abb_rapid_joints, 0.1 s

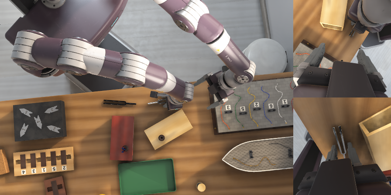R joints -27 71 11 64 -6 47 -17, 468 -3 820, -16 -17 -97, 74 -67 -1, 32. L joints 1 69 22 32 -150 -73 54, 572 97 915, -20 -48 -86, -93 37 1, 94. Torso joints 782. Camera 497 -168 2129, -8 9 -99, 78 63 0
T_ROB_R: MoveAbsJ [-26.8,71.2,11.0,63.6,-6.2,46.8,-16.5], vmax, fine, tool0;
T_ROB_R: g_MoveTo 32.0;
T_ROB_L: MoveAbsJ [1.4,68.8,21.9,31.9,-150.4,-73.2,54.2], vmax, fine, tool0;
T_ROB_L: g_MoveTo 94.0;
Set_torso [782.0];

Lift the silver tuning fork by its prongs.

T_ROB_R: MoveAbsJ [-26.7,72.3,11.1,62.9,-6.3,46.2,-16.4], vmax, fine, tool0;
T_ROB_L: MoveAbsJ [1.4,69.1,21.8,31.8,-150.4,-73.3,54.3], vmax, fine, tool0;
